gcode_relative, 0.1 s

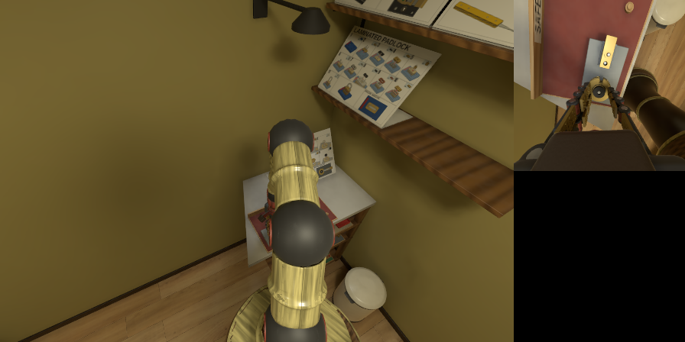R 345 -384 81, 0 0 -100, -99 14 0, 35. Base. Camera 29 123 1084, 45 -54 -71, -77 -64 0

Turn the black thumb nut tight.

G91 G1 X0.3 Y0.5 Z0.1 A0.0 B0.0 C11.4 S35.2
